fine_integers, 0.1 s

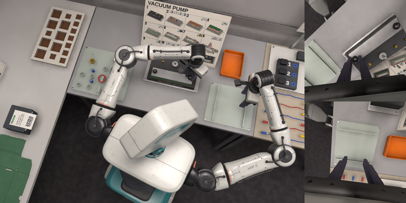R 489 -277 982, 0 0 -100, 98 22 0, 56. L 492 0 955, 0 0 -100, 29 96 0, 23. Base. Camera -69 -76 2267, 26 14 -96, 45 -89 -1
48944,-27703,98249,-19576,-24523,16,5636,49192,14,95547,-4665,-31026,48,2261,0,0,0

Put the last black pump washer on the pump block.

48951,-27700,98240,-19574,-24516,0,5636,49193,15,94547,-4656,-31019,51,0,-1,-1,-2
